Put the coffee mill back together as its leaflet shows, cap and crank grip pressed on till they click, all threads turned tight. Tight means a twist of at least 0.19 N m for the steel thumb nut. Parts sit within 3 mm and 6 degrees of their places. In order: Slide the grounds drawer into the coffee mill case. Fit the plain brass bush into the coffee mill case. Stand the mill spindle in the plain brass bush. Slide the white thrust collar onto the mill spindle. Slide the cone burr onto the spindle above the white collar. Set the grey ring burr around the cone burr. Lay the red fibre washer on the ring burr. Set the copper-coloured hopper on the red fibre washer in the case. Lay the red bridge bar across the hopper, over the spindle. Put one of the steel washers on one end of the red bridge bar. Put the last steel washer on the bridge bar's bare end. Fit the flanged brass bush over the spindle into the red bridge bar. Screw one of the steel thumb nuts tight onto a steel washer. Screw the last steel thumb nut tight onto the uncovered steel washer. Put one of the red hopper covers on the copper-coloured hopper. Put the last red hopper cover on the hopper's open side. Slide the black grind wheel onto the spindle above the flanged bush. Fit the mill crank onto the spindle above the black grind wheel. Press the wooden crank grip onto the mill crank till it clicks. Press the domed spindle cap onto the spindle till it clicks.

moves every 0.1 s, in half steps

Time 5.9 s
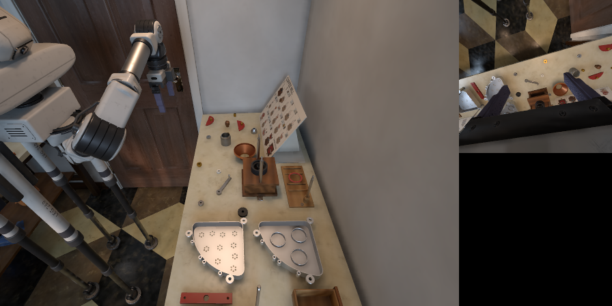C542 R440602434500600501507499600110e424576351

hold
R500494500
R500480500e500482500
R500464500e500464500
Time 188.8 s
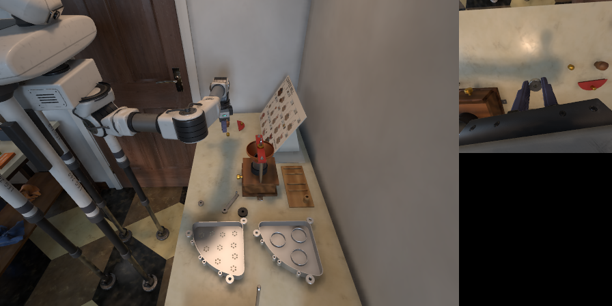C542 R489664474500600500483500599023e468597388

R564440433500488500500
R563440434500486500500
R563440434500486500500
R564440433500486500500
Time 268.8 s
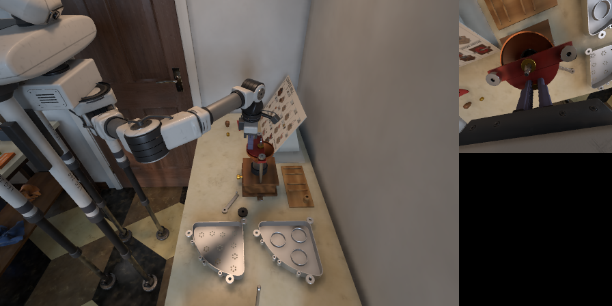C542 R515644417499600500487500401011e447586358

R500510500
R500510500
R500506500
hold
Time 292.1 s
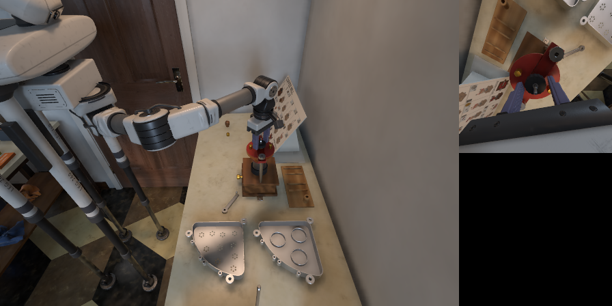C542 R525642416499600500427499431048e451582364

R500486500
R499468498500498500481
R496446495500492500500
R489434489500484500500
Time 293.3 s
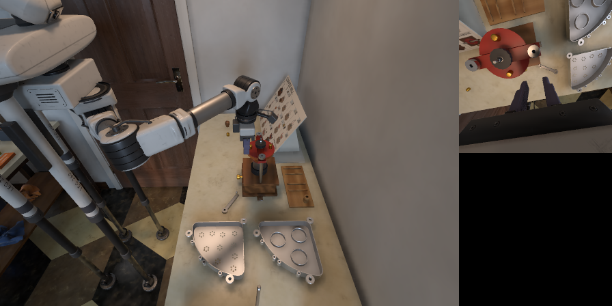C542 R509638401500600499505499400029e436585349

R459578464500442500500
R458584462503444501500
R460588462501446502500
R461588464500446500500
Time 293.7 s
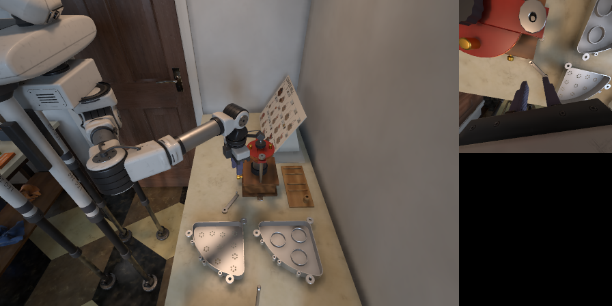C542 R500656393500600499546499411029e427595341

R462586467500444500500
R465584468500442500500
R473586474500454500500
R483586483502470499500
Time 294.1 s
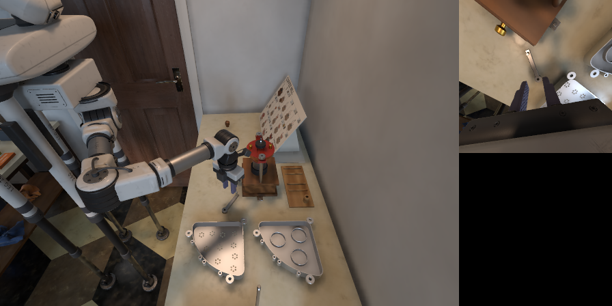C542 R493675386500600499577499436029e419605336

R493568492500484500500
R497544497
R500520500
R500506500
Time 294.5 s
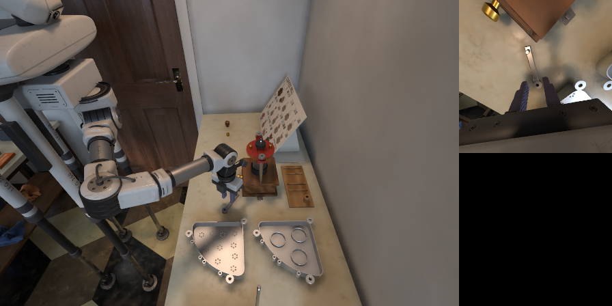C542 R491685385500600499581499442029e418610336

hold
hold
R498514501503500501500
R498530501
R499542503
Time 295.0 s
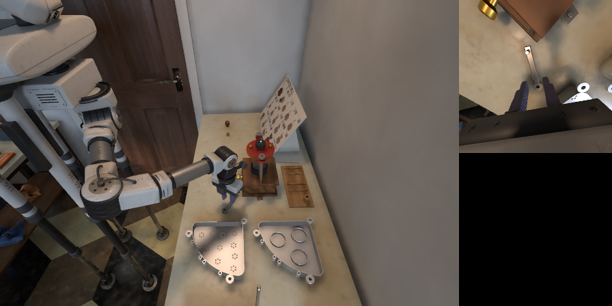C542 R491688385500600500581500442029e418612336

R499544503e501532504
R500542500e501530504
R500534500
R500520500
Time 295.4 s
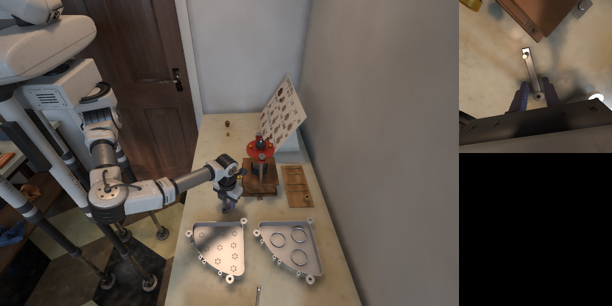C542 R491697385500600500581500442029e419617337

hold
hold
R500502500500500500470
hold
hold
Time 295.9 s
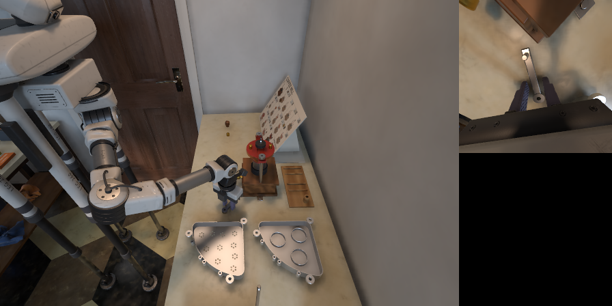C542 R491698385500600500581500442027e418618337

R500502500501500502500
hold
hold
hold
hold
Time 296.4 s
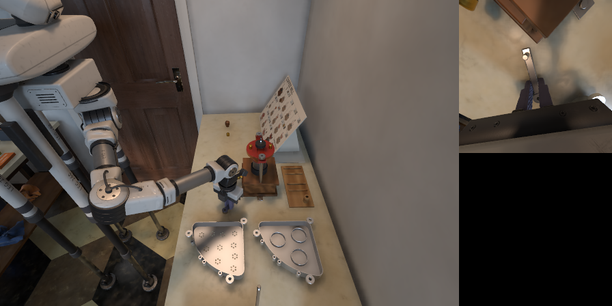C542 R491698385500600500581500442013e419618337

R498484501
R500464500
R502434499
R502410499
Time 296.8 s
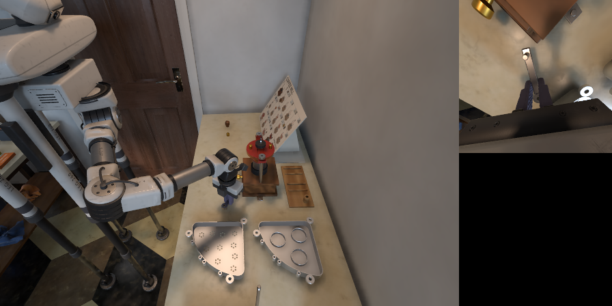C542 R491688385500600500581500442013e418613336

R502396499500504500500
R505394502500508500500
R512396510500522500500
R519396516500536500500
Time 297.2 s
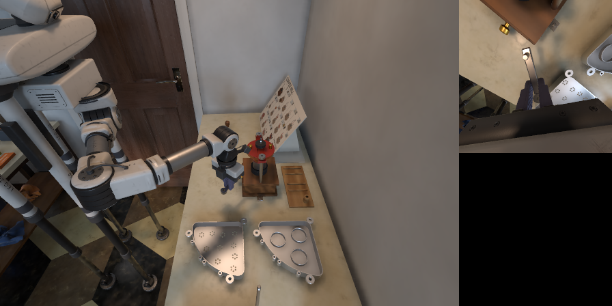C542 R493668386500600500576500435013e418601336

R522398519500542500500
R524398519500542500500e523454517
R524398519500540500500
R524404519501540502500
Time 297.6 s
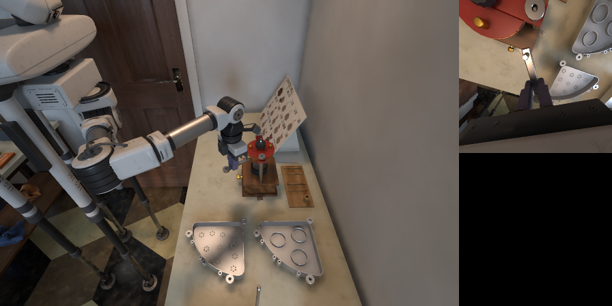C542 R498642391500600501549500413013e423590340

R522428517500548500500
R519454516498558501500
R522472519498564501500
R528480524500566500500
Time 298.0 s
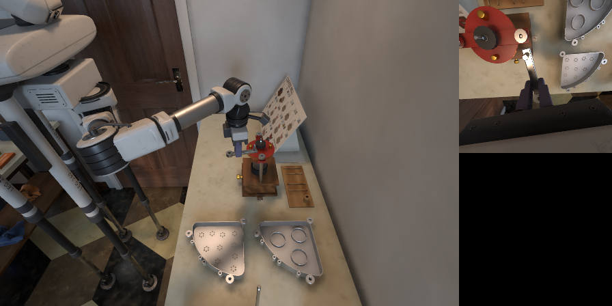C542 R503633395500600500507500400013e428582345

R537484531500566500500
R543482535500566500500
R542484538497566499500
R539486536497566499500
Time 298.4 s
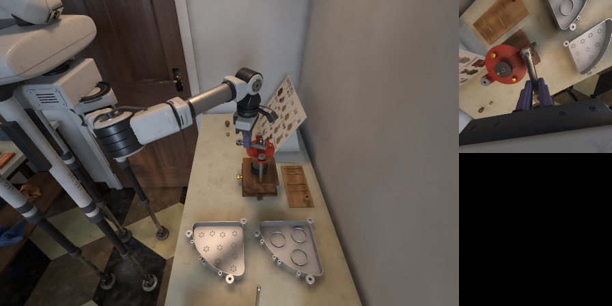C542 R512629403500600500459500409013e436576352

R538488533499564498500
R537492529500564500500
R535494530500566500500e533504530
R533496530499566498500e536518527
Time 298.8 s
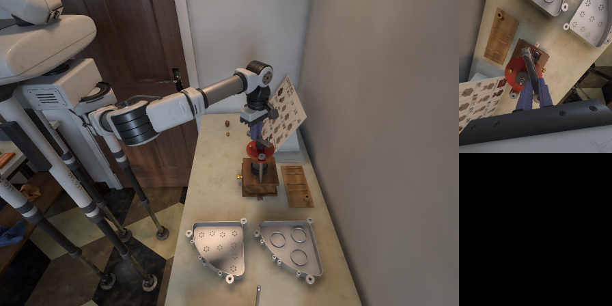C542 R520627410500600500421500439013e443574360

R532500528499566498500
R532502528500566500500
R532504528500564500500
R531504525498560501500
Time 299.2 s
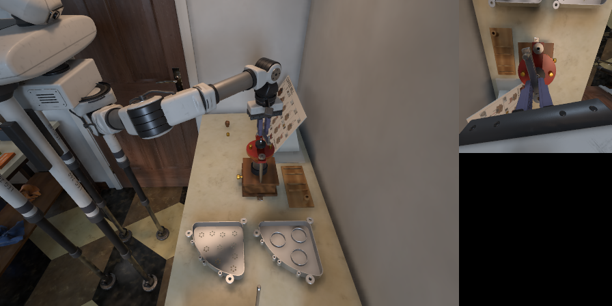C542 R527628416500600500401500483013e450575367

R522504519498546501500
R513504512499528498500
R506502504499514498500
hold
